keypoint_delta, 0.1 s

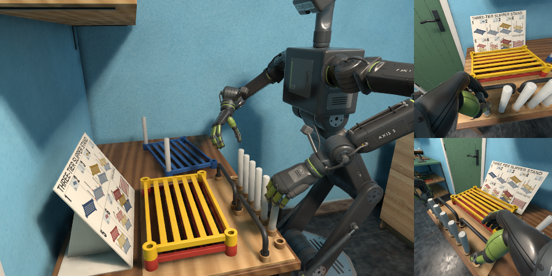R 84 397 1062, 32 85 -43, -79 0 -61, 76, tips 15 1 125, 21 92 125, 4 92 125, -13 93 121, -28 94 107. L 189 443 742, -21 86 47, 91 0 41, 9, tips 17 -32 124, 21 -53 124, 4 -59 126, -13 -52 121, -28 -53 110. Base. Camera 591, -1 34 94, 100 2 0

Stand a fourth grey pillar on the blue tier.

R514501480503500509512500498t500500500i500500500m500500500r500500500l500500500 L500501500492500497509500504t497498500i500499501m500504499r500500500l500500500 B500500500
